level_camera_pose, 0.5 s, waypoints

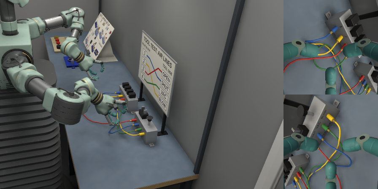R -30 801 1111, 65 73 23, -69 69 -24, 40, tips 0 -29 133, 24 14 133, -24 14 133. L -177 801 1511, 64 73 24, 68 -68 26, 40, tips 0 28 132, 24 -14 132, -24 -14 132. Base. Camera 974, 5 52 86, 100 -9 0
R492700528565573523431569476040t500500500i500500500m500500500 L456700628564573524568432526040t500500500i500500500m500500500 B500500500

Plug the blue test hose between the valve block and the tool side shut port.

R492699525565573523432569476040m499500500 L454699628564573524568432526041m499500500 B500501500
